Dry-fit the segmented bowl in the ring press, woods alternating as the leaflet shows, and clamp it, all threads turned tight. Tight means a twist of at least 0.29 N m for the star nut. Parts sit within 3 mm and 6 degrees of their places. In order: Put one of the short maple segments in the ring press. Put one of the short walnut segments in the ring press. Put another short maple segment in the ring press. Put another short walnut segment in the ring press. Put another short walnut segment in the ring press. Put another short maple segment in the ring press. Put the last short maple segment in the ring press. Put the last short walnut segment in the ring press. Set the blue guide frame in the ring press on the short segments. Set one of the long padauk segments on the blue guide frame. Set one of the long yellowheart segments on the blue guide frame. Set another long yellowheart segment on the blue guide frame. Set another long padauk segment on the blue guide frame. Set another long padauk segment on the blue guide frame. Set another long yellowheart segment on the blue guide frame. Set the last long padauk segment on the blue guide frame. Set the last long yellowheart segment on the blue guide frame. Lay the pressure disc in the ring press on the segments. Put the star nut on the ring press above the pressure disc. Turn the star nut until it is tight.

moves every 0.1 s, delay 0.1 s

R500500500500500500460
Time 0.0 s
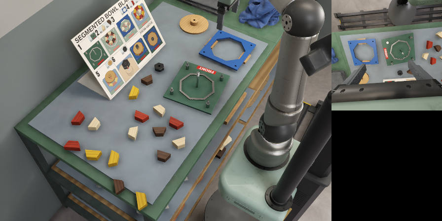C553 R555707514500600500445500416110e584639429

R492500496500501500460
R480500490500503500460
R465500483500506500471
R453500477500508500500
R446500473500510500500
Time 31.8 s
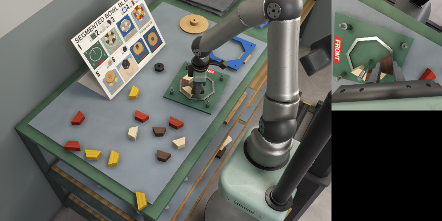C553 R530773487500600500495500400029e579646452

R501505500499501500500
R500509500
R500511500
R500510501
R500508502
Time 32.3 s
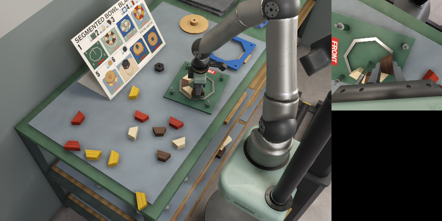C553 R531777487500600499494499400029e577648455

R500506502
R500505501
R499504501
R499504500
R500504499
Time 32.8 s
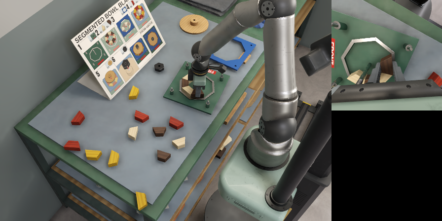C553 R531780487500600499494499400029e576649457

R500504499
hold
hold
hold
R500500500500500500515
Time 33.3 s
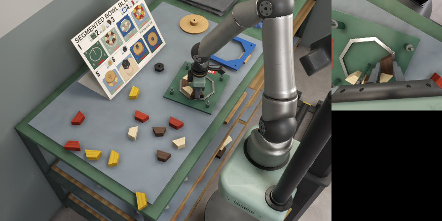C553 R530781487500600499494499400029e576650458

hold
hold
hold
R500498500
R500488500
R500475500
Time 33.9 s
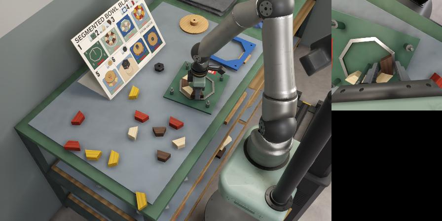C553 R530781487500600499494499400044e576650458

R500461499
R499450499
R498444498500499500500
R495446494500498500500
R484462482
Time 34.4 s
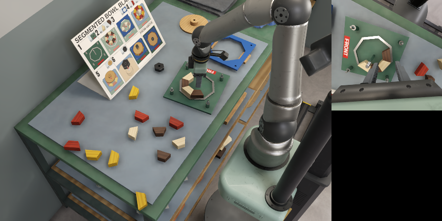C553 R530756486500600500495500400044e582640435

R472480468499498500500
R464492460
R463498457500498500500
R462500456
R462501456500499500500
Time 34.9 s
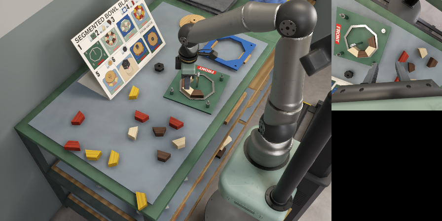C553 R515747470500600500498500400044e579639429

R462505457500498500500e486505516
R463512459
R469526466499499500500
R476540472499498501500
R484549482
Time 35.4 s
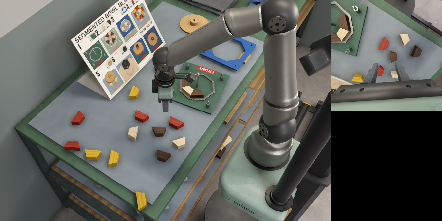C553 R495756445501600500501500400044e565645441

R491550489500499500500
R496541495500499500500
R499529498
R501515500
hold
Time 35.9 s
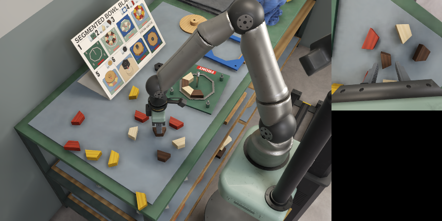C553 R491776441501600500503500400044e553652448

hold
hold
R500505500
R500511500
R500513501
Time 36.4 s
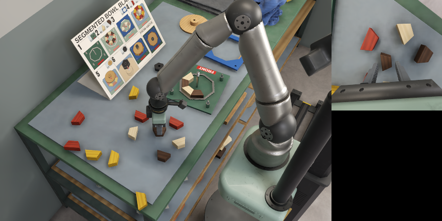C553 R491779441500600500503500400044e550653449

R500511500
R501508500
R500505500
hold
hold
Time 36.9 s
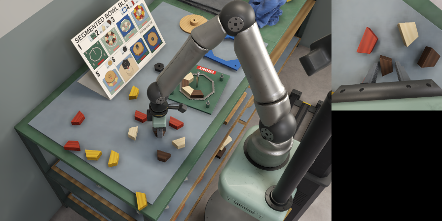C553 R491784441500600500503500400044e548655450

R500500500
hold
R500500500500500500474
hold
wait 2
R500498500
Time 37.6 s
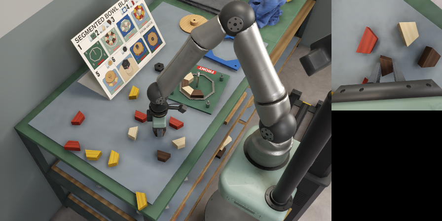C553 R491784441500600500503500400029e548655450

R500487501
R501474502
R504459507500501500500
R508450514e538480486
R515451525500501500500e540481485
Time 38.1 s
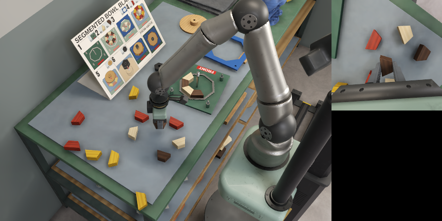C553 R492770444500600500502500400029e556650447

R521458535
R525468543499501499500
R528478549500502499500
R530488552
R531494552500501500500
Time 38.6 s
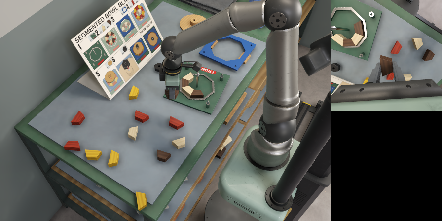C553 R507751468500600500499500400029e576642439

R531498554500502500500
R531500554
R531500553e513506521
R531501553500501499500
R530507551500502499500
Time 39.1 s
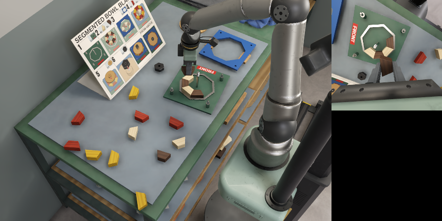C553 R522751495500600499498499400029e581644446

R526516546501502500500
R519533532
R511547518501501500500
R504545507
R500532502
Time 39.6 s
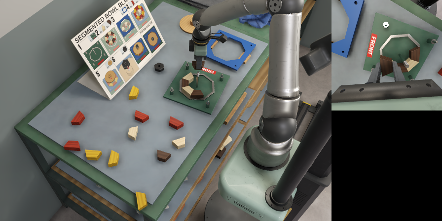C553 R532767513500600499495499400029e584651463

R499516499
R500505499
hold
hold
R499502500
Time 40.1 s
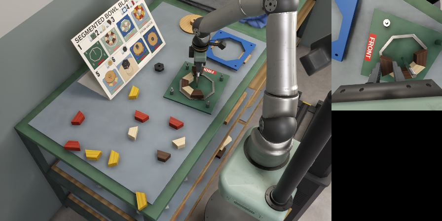C553 R532773513500600500495500400029e582654467

R500505500
R500509500
R500511499
R500510499
R500508498
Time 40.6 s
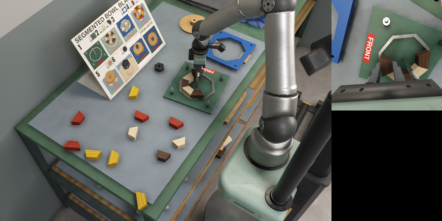C553 R532777513500600500495500400029e581656469

R500506498
R500505499
R500504500
R499505500e501504504
R499504500e501504504
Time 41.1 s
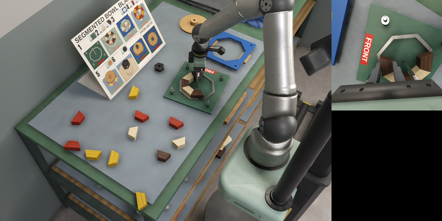C553 R532780513500600500495500400029e580657471

R500503501
hold
R500501500
hold
hold
R500500500500500500515
